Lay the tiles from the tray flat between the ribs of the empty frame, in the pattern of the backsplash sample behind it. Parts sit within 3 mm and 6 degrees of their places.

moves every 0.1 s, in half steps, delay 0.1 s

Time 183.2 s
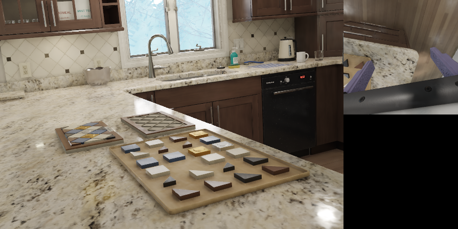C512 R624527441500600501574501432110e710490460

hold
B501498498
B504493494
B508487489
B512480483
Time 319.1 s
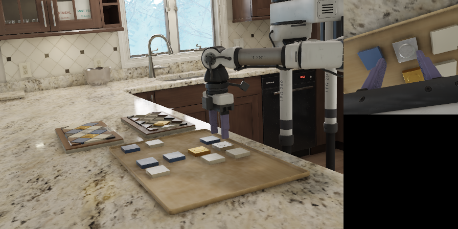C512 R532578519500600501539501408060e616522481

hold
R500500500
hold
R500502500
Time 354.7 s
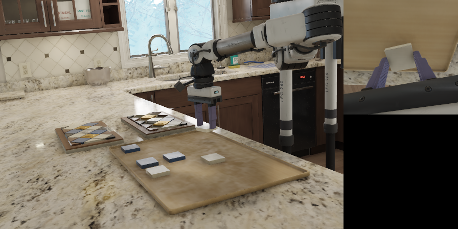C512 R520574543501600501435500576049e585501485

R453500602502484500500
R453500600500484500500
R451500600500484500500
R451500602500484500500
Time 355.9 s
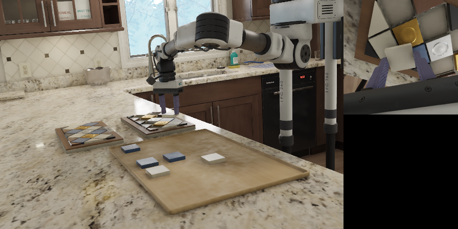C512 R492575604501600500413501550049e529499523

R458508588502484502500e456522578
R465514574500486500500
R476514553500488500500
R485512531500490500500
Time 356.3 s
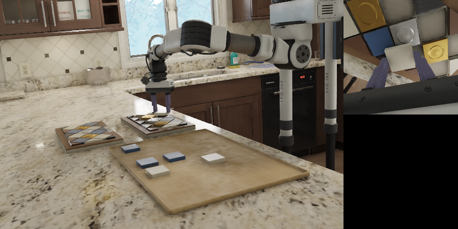C512 R482577625501600501408500539049e518504544

R493506514
R498502504
hold
hold
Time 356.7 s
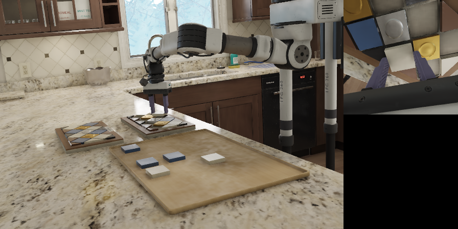C512 R481578628501600501407500536049e517504545

R500506500
R500512500
R500514500
R498510500
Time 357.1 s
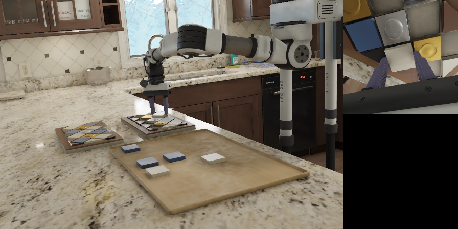C512 R481580628501600501407500536049e517505545

R500508500
R500506500500500502510
R500504500500500502505
hold
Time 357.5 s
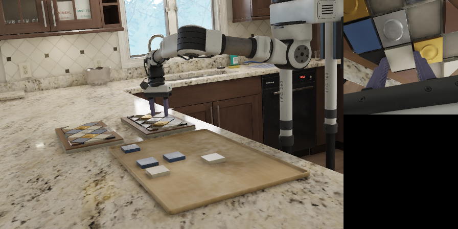C512 R481581628500600501407500536049e517506546

hold
hold
hold
hold
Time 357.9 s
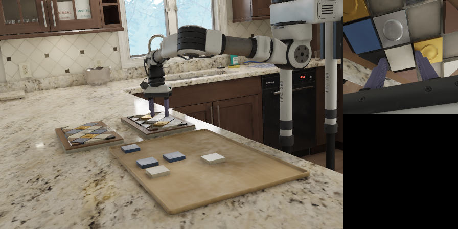C512 R481581628500600501407500536054e517506546

hold
R500492500
R500482498500498500500
R497474488500492500500
R493472472500488500506
R490476450500484500500
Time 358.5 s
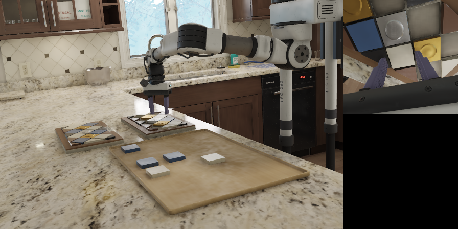C512 R480577626500600501405500532054e518503543

R487484429500480498500
R484490413500478498500
R480494403500478500500
R479498397500480500500
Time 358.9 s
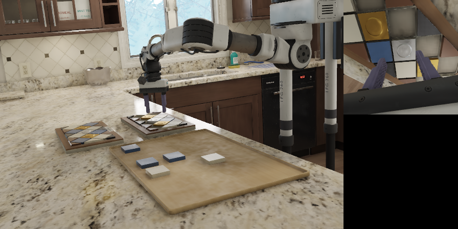C512 R478574613500600501402500520060e522501535

R481500397500480500500
R481502399500480500500
R481500399500480500500
R479500397500480500500
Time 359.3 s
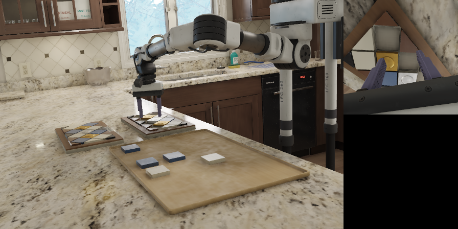C512 R473574591500600501400500505060e530500521

R481500397500478500500
R481500399500478500500
R481500399498480500500
R479500397498480500500
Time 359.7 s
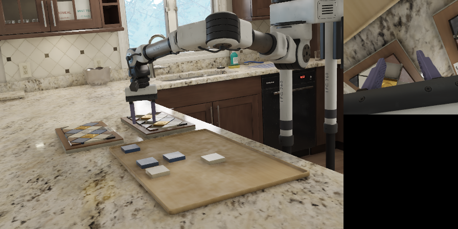C512 R469574570500600502401500490060e538500511

R479502397500480500500
R481504397500478500500
R480508401500478500500
R482512411500480500500
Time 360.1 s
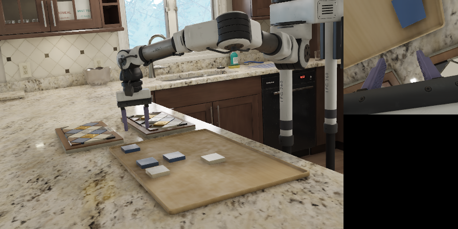C512 R464574545500600501404500473060e545502504

R485518423498480500500
R490520446498484500500
R494518466500488500500
R497510486500492500500
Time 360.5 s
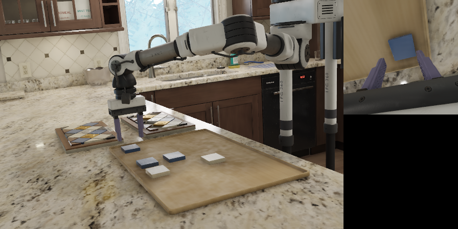C512 R461578532500600501408500462060e546504502

R498504496
hold
hold
R500508502
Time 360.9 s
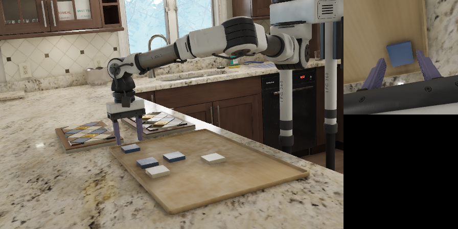C512 R461579530500600501409500458060e546505502

R500516502
R500520502500502500500
R500516500
R500512500
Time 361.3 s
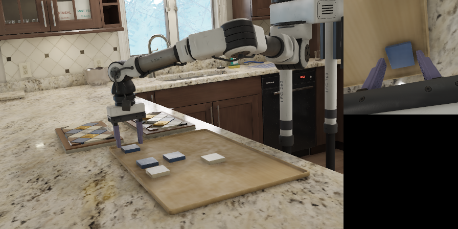C512 R461582530500600501409500459060e545507502

R500508500
hold
hold
R500500500500500500483
hold
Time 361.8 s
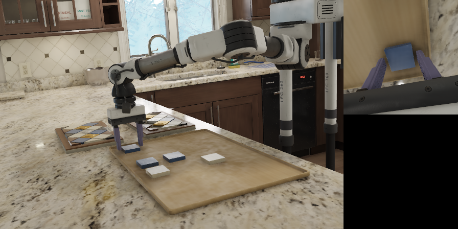C512 R461584530500600501409500459060e545507502

hold
hold
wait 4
R500488500
R500476502
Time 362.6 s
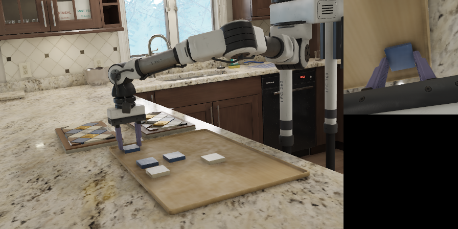C512 R461583530500600501409500459049e545507502

R501466514500506500500e504490500
R505464530500512500500
R506468552500516500500
R507476572500516500500
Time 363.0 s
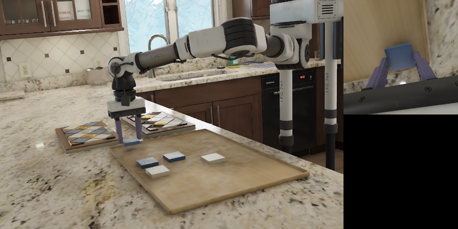C512 R461577534500600501407500464049e545504503

R508486592500518500500
R509492605500520500500
R511496609500520500500
R511498609500518500500
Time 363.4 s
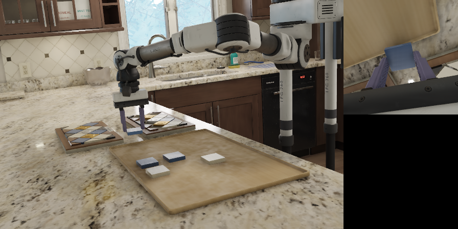C512 R463574554500600501403500477049e540501509

R511500609502518500500
R511500609502518500500
R511500609500520500500
R511498609500520500500
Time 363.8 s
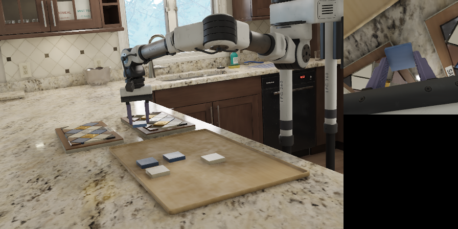C512 R466574574500600501401500489049e534501515

R511500609500518500500
R511500609500518500500
R511500609500518500500
R511500609502518500500
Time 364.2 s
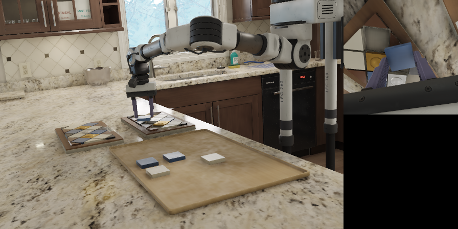C512 R468574600500600501400500505049e523501532

R511500607502520500500
R511500607500520500500
R511500609500518500500
R511504607500518500500
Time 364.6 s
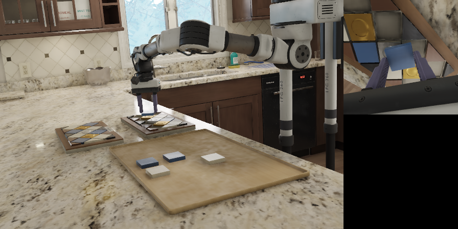C512 R471574623501600501402500519049e517503548

R510510595500518500500
R508514580502518502500
R505516558502516502500
R504514534500512500500
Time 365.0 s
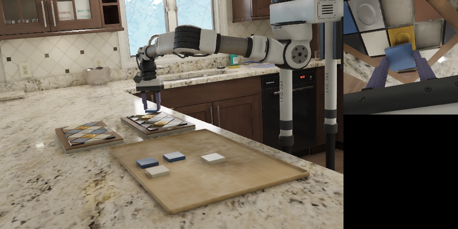C512 R473576642500600501405500532049e513506562

R501508514500506500500
hold
R500500500
hold
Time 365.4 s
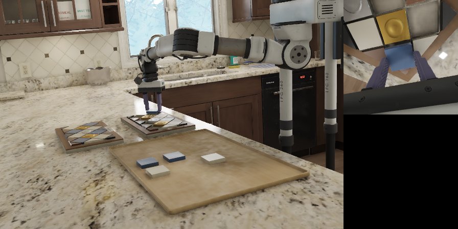C512 R473578645500600501406500535049e513507564

hold
R500506500
R500512500
R500514500
R500512500
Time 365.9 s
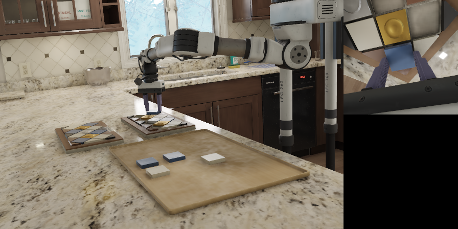C512 R473579645500600501406500535049e513508564

R500508500
R500506500500500500510
R500502500500500500505
hold
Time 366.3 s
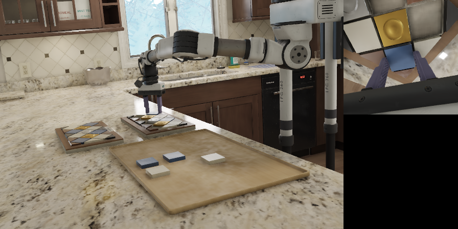C512 R473581645500600501406500535049e513509564

hold
hold
hold
hold
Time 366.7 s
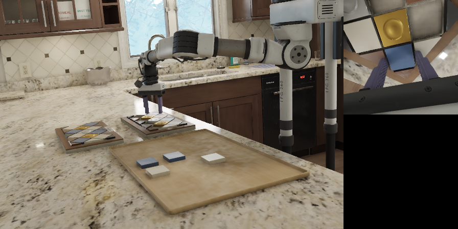C512 R473581645500600501406500535054e513509564

hold
R500492500
R500484498
R503476486500496500500
R505472468500490500506
R509476444500486500500
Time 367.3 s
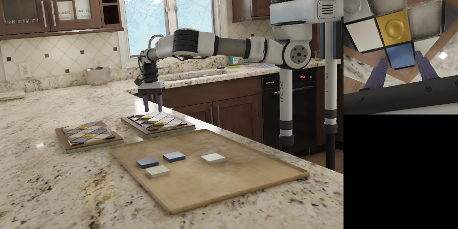C512 R474578644500600501406500534054e513507563

R512484422500484500500
R514490403500484500500e522488409
R517494393500484498500e531488401
R517496387500484498500e539486400
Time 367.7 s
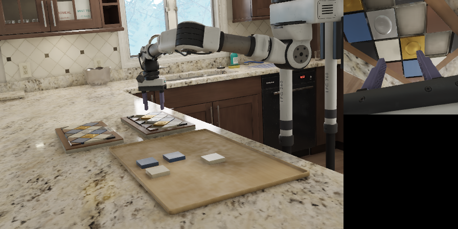C512 R476574626500600501403500522060e518502543

R517498387500484500500
R519500387500486500500
R519500389498486500500
R517500389498484498500
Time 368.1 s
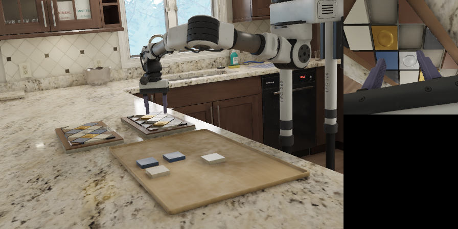C512 R480574602500600502401499511060e529499523

R517500387500484498500
R519500387500484500500
R519500387500484500500
R519500387500484500500
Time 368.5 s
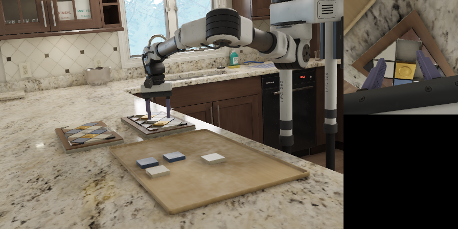C512 R483574581500600501400500501060e539497511

R519500387500484498500e571502441
R517500387498484498500e570504447
R517500387498484500500
R519500389498484500500
